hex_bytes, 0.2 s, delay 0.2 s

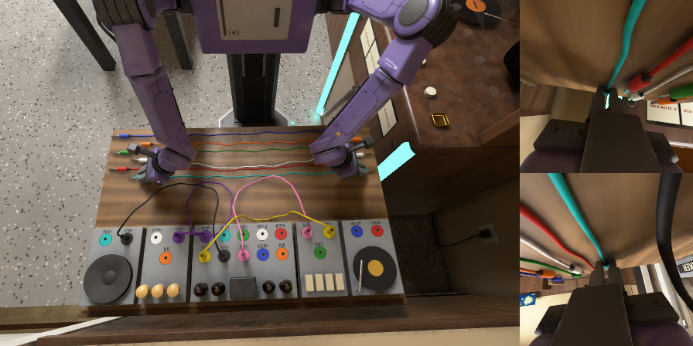R -350 784 302, -71 71 -2, 4 0 -100, 12. L 333 784 327, 71 71 2, -3 0 100, 12. Base. Camera 802, 1 93 37, 100 -2 0

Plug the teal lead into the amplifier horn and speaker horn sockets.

766809740807840848FEC7987F97017F781D80AFFD800800800
